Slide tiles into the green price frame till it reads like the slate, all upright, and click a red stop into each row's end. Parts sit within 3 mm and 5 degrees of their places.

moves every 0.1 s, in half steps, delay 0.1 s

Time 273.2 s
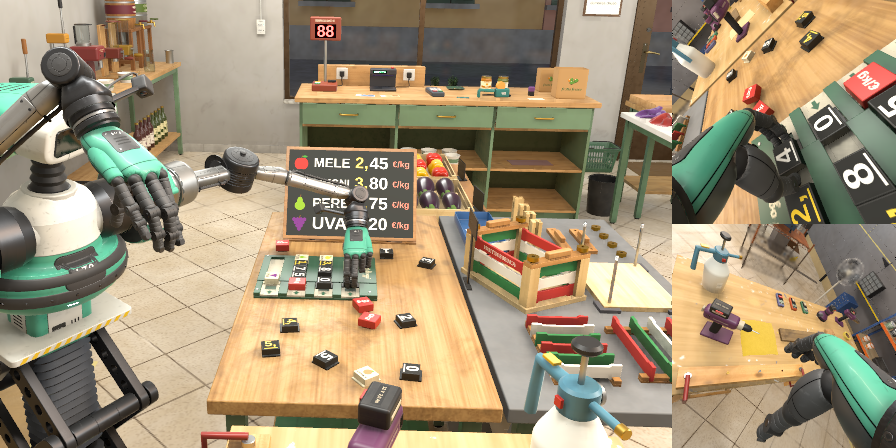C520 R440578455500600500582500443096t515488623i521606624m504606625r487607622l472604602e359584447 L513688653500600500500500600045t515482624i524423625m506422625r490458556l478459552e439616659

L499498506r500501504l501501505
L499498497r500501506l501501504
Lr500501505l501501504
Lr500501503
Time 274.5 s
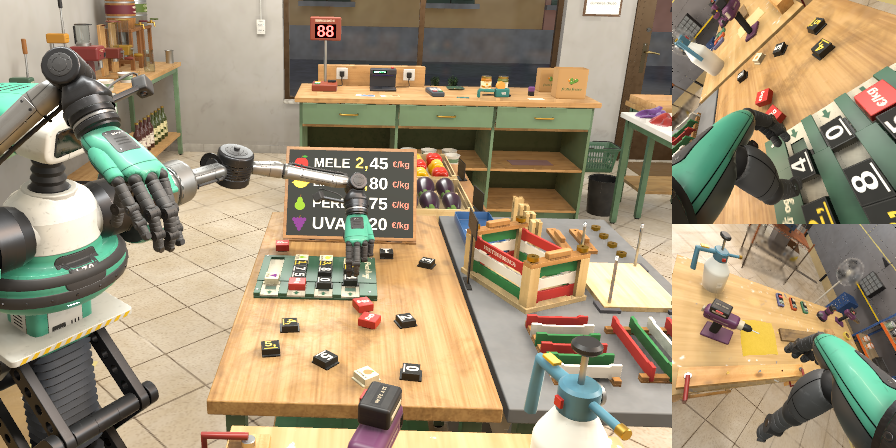C520 R440578456500600500582500443096t515488623i521606624m504606625r487607622l472604602e359584447 L514678650500600501493499600052t515486624i524420625m507420625r490460566l479461559e436614661

L520484406500470500500
L521498404500470500500
L518504414498472499500
L515506428498478499500
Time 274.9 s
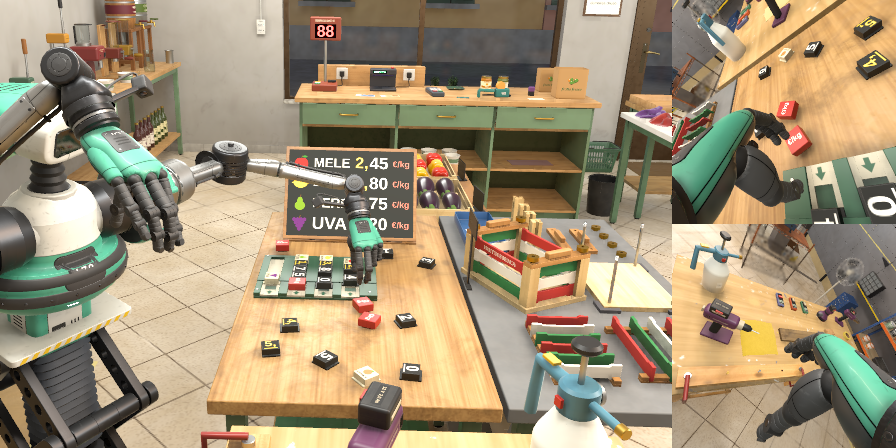C520 R440578455500600500582500443096t515488623i521606624m504606625r487607622l472604602e359584447 L518676630500600501471499596057t515489624i524417625m507417625r490460566l479461559e433612663

L512506450498484499500
L508506470498490499500
L502502488
hold
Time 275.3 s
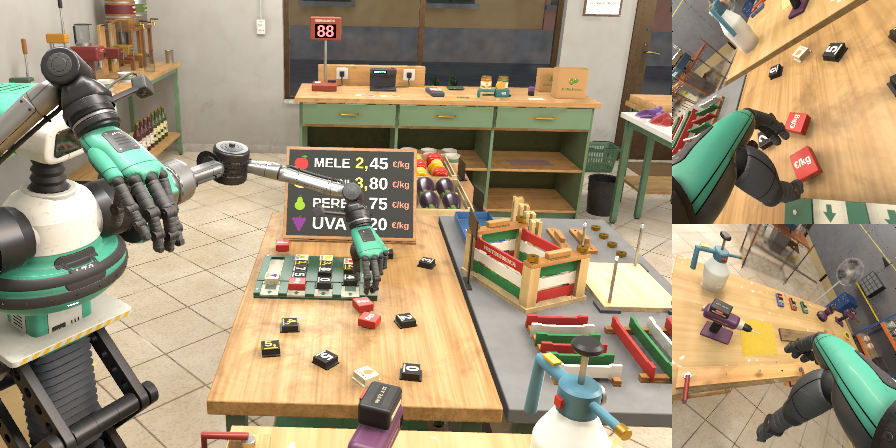C520 R440578455500600500582500443096t515488623i521606624m504606625r487607622l472604602e359584447 L520677621500600500461500592057t515489624i524417625m507417625r490460566l479461559e434612663

hold
hold
L500518500
L503538499500502500500
L503546499
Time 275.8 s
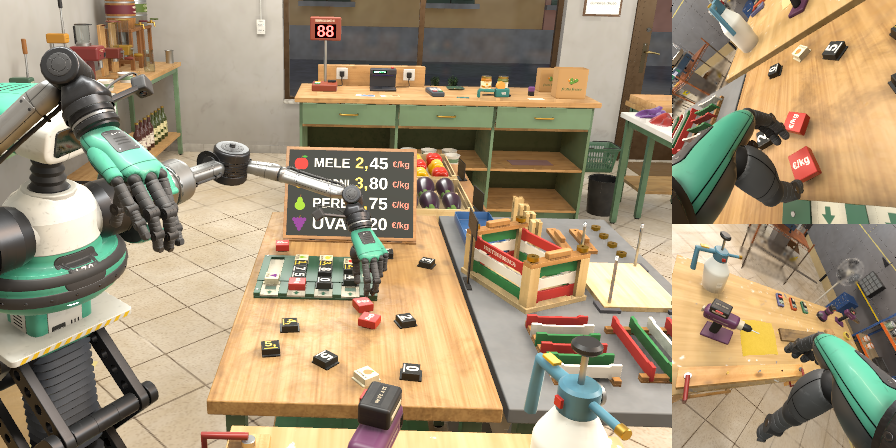C520 R440578455500600500582500443096t515488623i521606624m504606625r487607622l472604602e359584447 L520679621500600500461500592057t515489624i524417625m507417625r490460566l479461559e434612663

L501544498t500496500i500503500m500503500
L500534500t500490500i500509500m500508500
L499524502t500497500i500501500m500501500
L498512499t501491500i500504500m500503500r500500499l500500499
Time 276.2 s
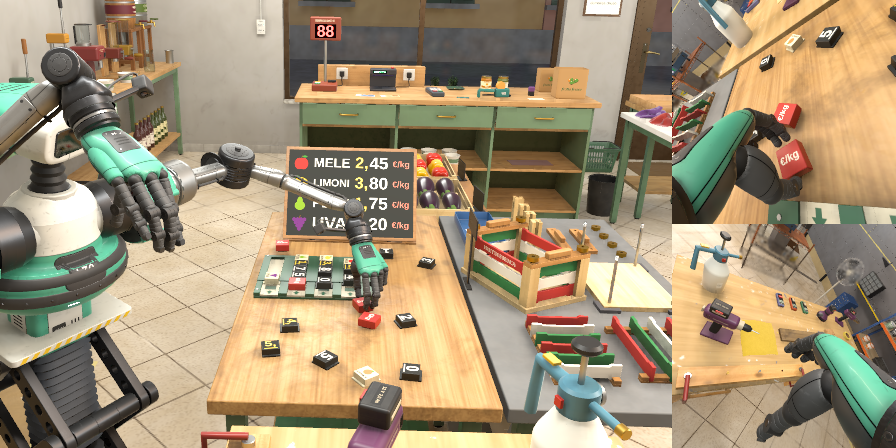C520 R440578455500600500582500443096t515488623i521606624m504606625r487607622l472604602e359584447 L520688621500600500462500593046t515484624i524423625m506422625r490460566l479461559e437614661

Lt500498500i500504500m500504500r501500500l500500501
L500500500t500497500r500500501
L500500500t500501500i500501500m500501500r500500501
Lt501491499i500502500m500502499r500500499l501500499
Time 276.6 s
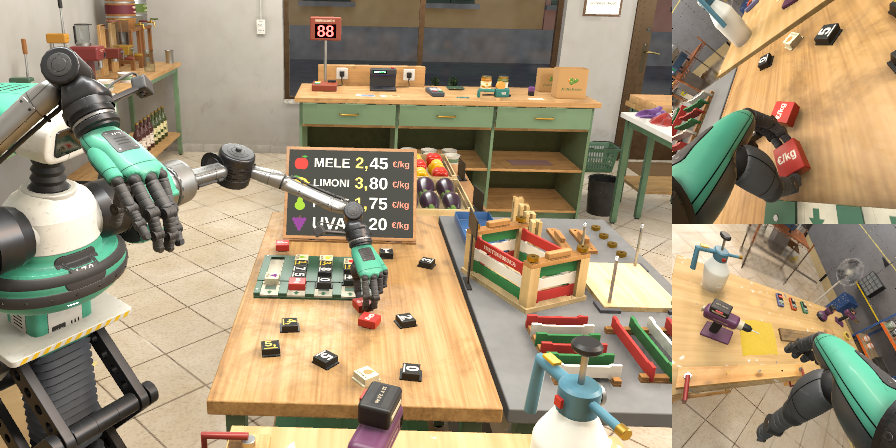C520 R440578455500600500582500443096t515488623i521606624m504606625r487607622l472604602e359584447 L520689621500600500462500593042t515482624i524425625m506425625r490460566l478461560e437614661

Lt501482497i499506499m500506498r500500497l501500497
L500498500t502478495i499509498m499509497
L500488500i499510498r500500497l501500497
L500474500500498500500t501480495i499512498m500511497r500500497
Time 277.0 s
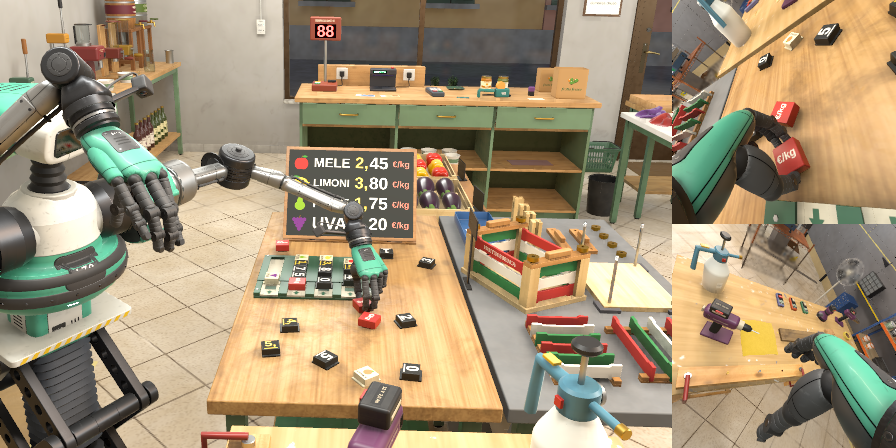C520 R440578455500600500582500443096t515488623i521606624m504606625r487607622l472604602e359584447 L520689621500600500462500593039t515479624i524425625m506425625r490460564l479461557e437614661

L499458497500492500500r500500497l501500498
L500448491500484500500r500500497l500500498e479496513
L503452474500476500500
L505464455499470502500t502479495i499511498r500499497l500500498
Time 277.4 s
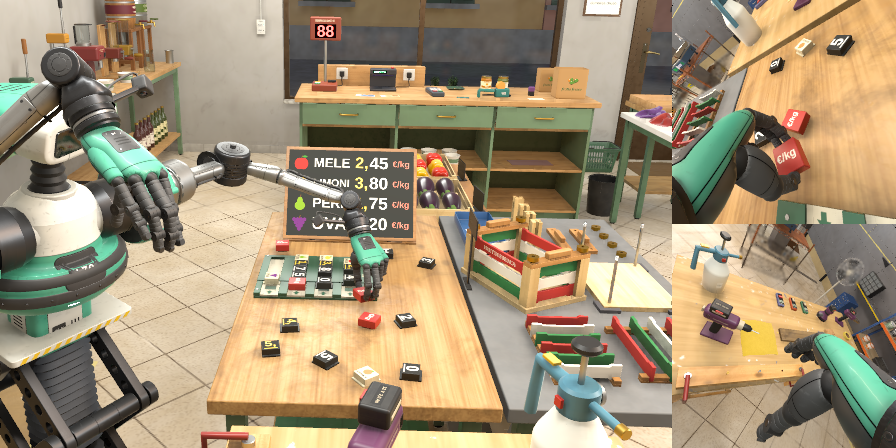C520 R440578455500600500582500443096t515488623i521606624m504606625r487607622l472604602e359584447 L520680619500600500454500589039t515479624i524425625m507425625r490460560l479461554e434613663

L506480444499466502500
L509490439500466500500
L509496434500466500500r499499498l500499499
L508498436500466500500
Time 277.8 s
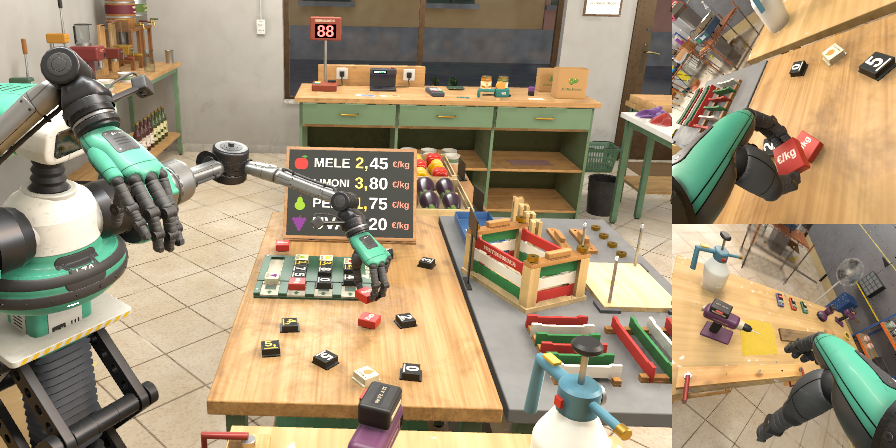C520 R440578455500600500582500443096t515488623i521606624m504606625r487607622l472604602e359584447 L522676607500600500434500575039t515479624i524425625m507425625r491459558l479461553e434612663

L507500442500470500500
L504500452500474500500r500499499l500499499
L502500467500482500500
L502500480498490499500
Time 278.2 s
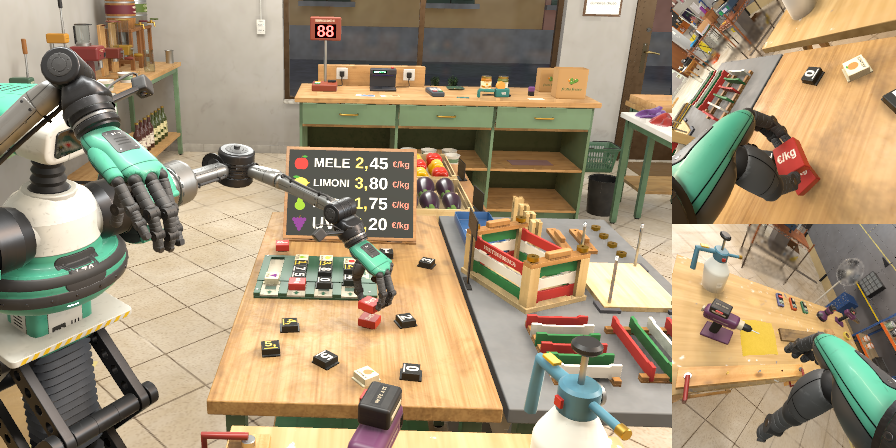C520 R440578455500600500582500443096t515488623i521606624m504606625r487607622l472604602e359584447 L524676595500600500420500560039t515479624i524425625m507425625r490458556l478459551e438613660

L500500491498496499500
L501498498500498500500
hold
hold
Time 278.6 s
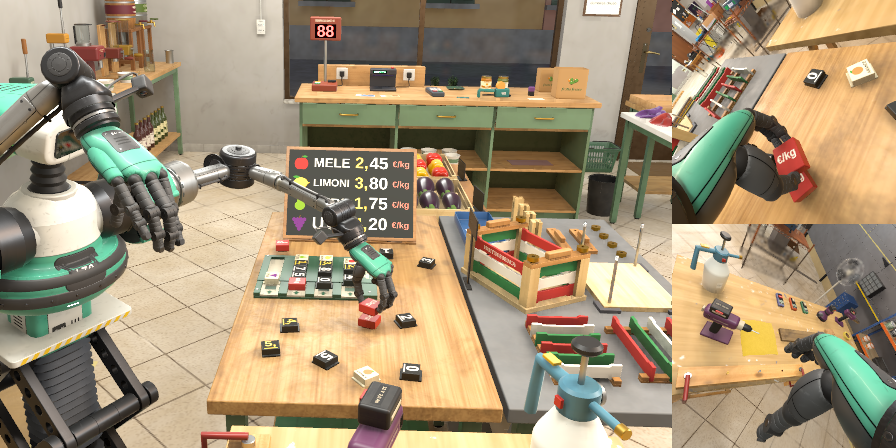C520 R440578455500600500582500443096t515488623i521606624m504606625r487607622l472604602e359584447 L524676594500600500418500557039t515479624i524425625m507425625r490458556l478459551e439613660

L500500500 B501499501
B503497507
B507492519
B513486532
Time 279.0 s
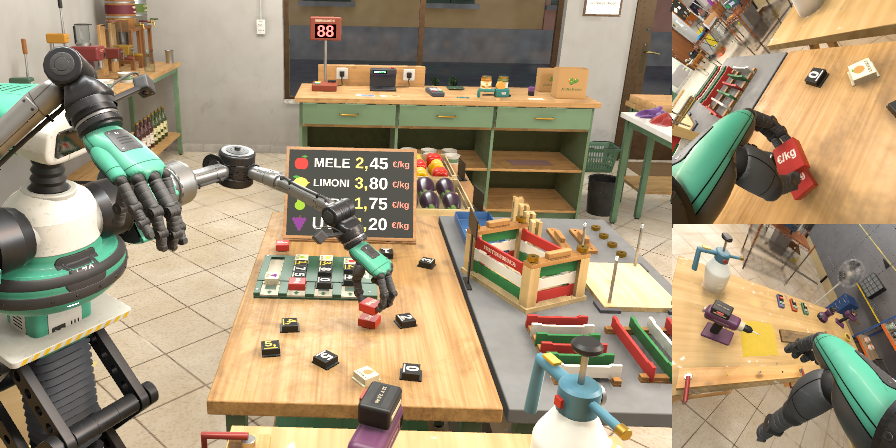C520 R442578456500600500583500445096t515488623i521606624m504606625r487607622l472604602e360584446 L524676595500600500417500556039t515479624i524425625m507425625r490458556l478459551e439613659

B518480544
B522476555
B526473565
B529470571
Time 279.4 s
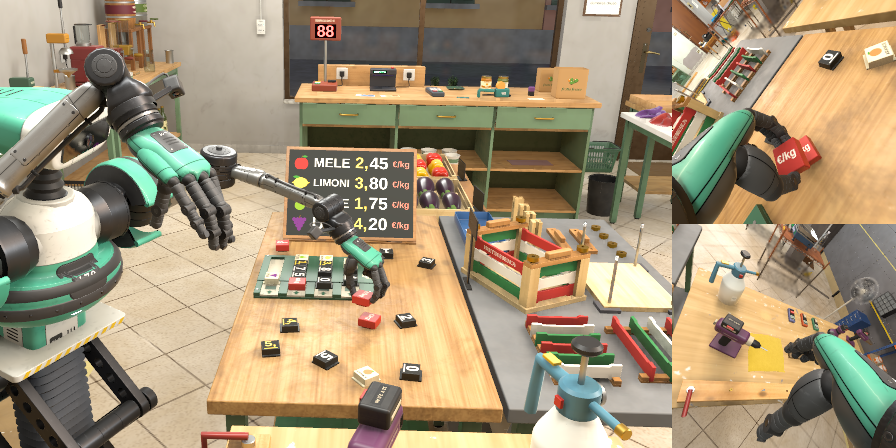C520 R458578457500600500590500457096t515488623i521606624m504606625r487607622l472604602e376584437 L519676606500600500410500543039t515479624i524425625m507425625r490458556l478459551e427613658

B530468574
B531468575
B530469574
B528471570
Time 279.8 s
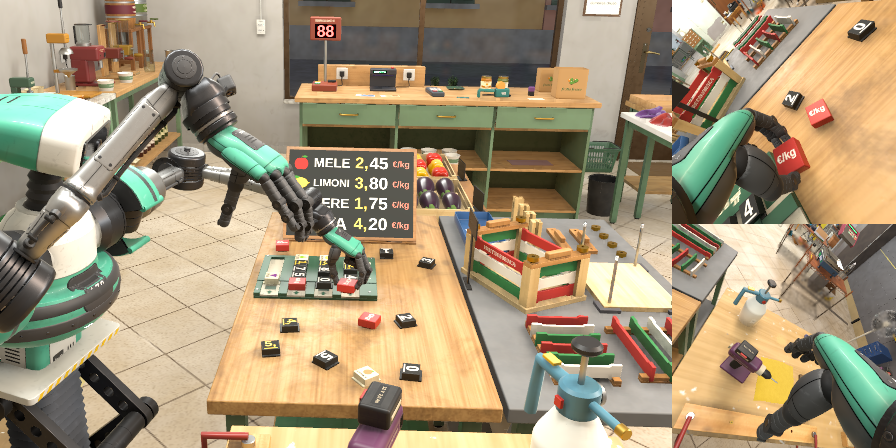C520 R482578463500600500598500478096t515488623i521606624m504606625r487607622l472604602e406584426 L509676623500600500402500522039t515479624i524425625m507425625r490458556l478459551e408613653

B525474562
B522478553
B517482542
B511487529
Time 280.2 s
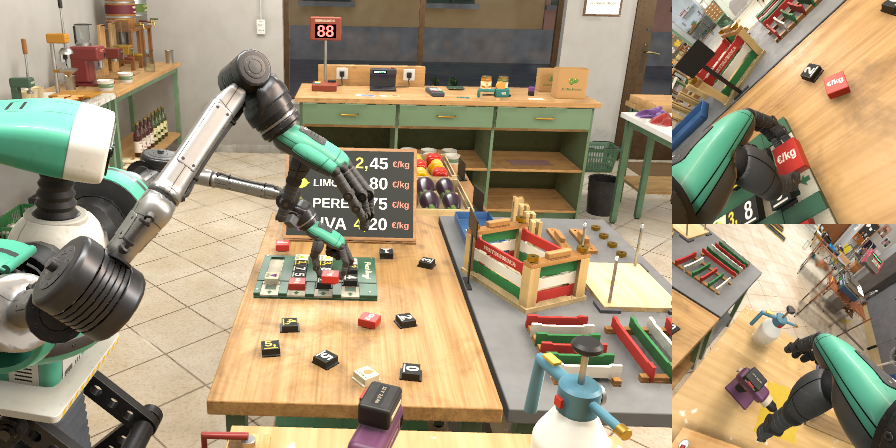C520 R501578473500600500600500496096t515488623i521606624m504606625r487607622l472604602e434584422 L498676634500600500400500505039t515479624i524425625m507425625r490458556l478459551e392613646

B505493515
hold
hold
hold
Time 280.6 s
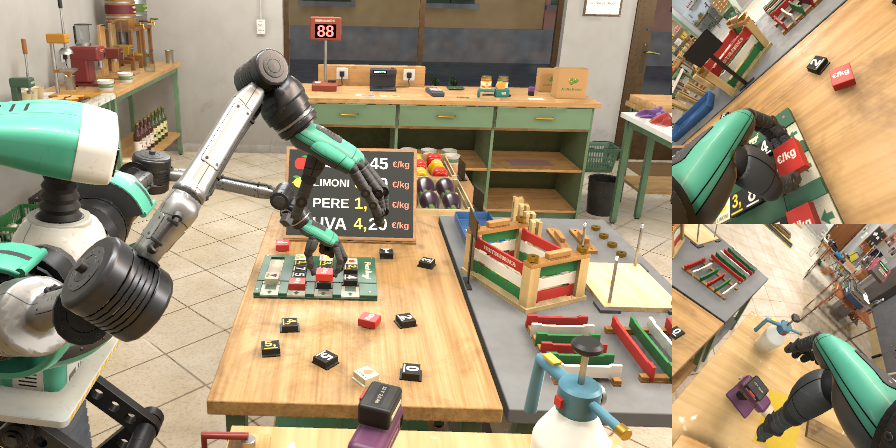C520 R504578475500600500600500500096t515488623i521606624m504606625r487607622l472604602e442584422 L495676636500600500400500501039t515479624i524425625m507425625r490458556l478459551e388613643

hold
hold
hold
hold
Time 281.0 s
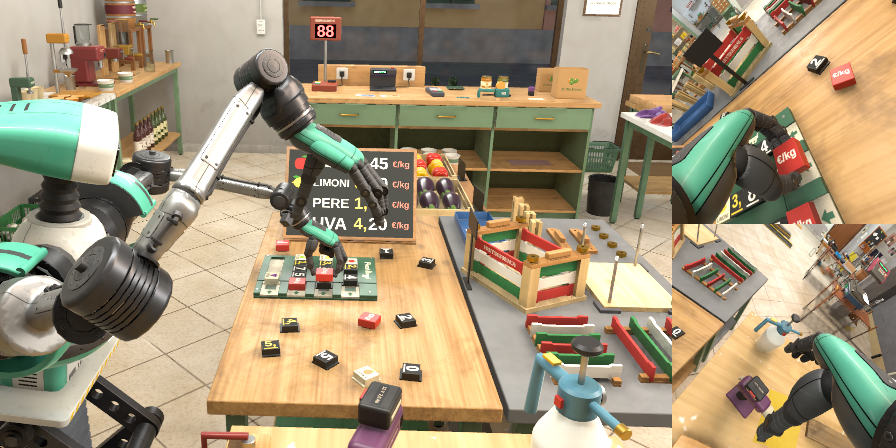C520 R504578475500600500600500500096t515488623i521606624m504606625r487607622l472604602e442584422 L495676636500600500400500501039t515479624i524425625m507425625r490458556l478459551e388613643

hold
Lt503479495m499510498r500499500l500499500
hold
L498514499505500496500
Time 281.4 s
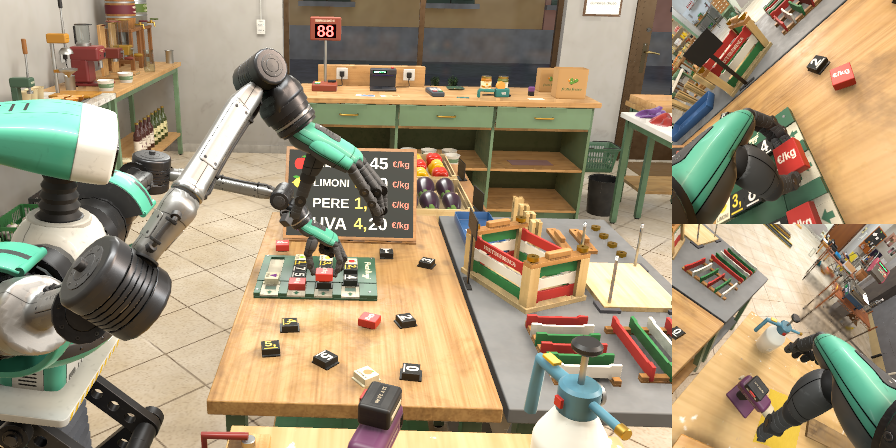C520 R504578475500600500600500500096t515488623i521606624m504606625r487607622l472604602e442584422 L495676637500600500400500501039t516479624i524425625m506425625r490457556l478458551e388613643

L494538499509500489500
L491544500511502485500
L494530499512502486500
L496514507509500491500
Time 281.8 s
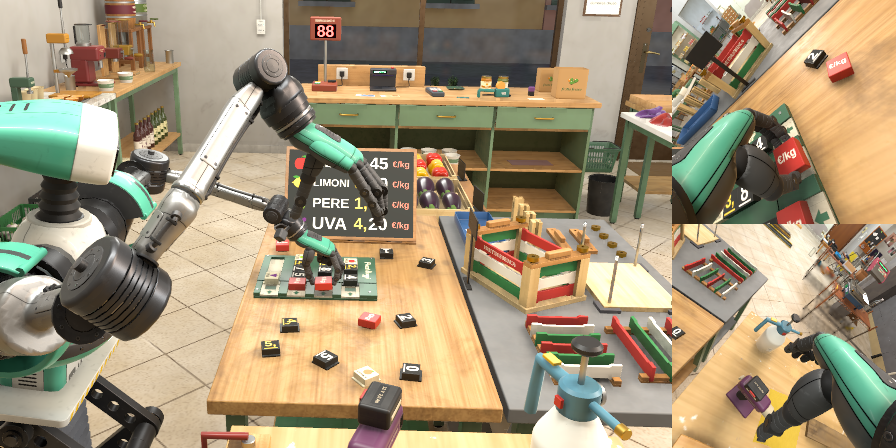C520 R504578475500600500600500500096t515488623i521606624m504606625r487607622l472604602e442584422 L494683637508599506400508502039t516479624i524425625m506425625r490457556l478458551e386613643

L499506518
L500502530501500498500t501479495
L500500532
L499500527
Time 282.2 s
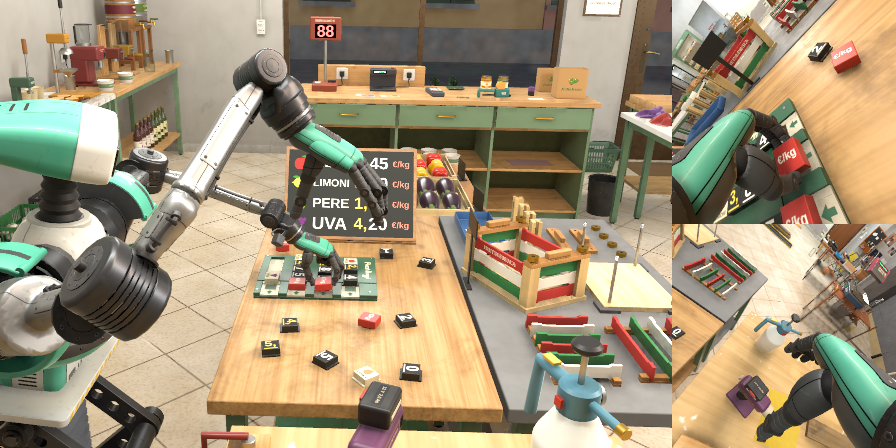C520 R504578475500600500600500500096t515488623i521606624m504606625r487607622l472604602e442584422 L494685641511599509401511502039t516479624i524425625m506425625r490457556l478458551e385613643

L500502516
L501504507
L499506502
L497506498499500502500t500480495m500509498
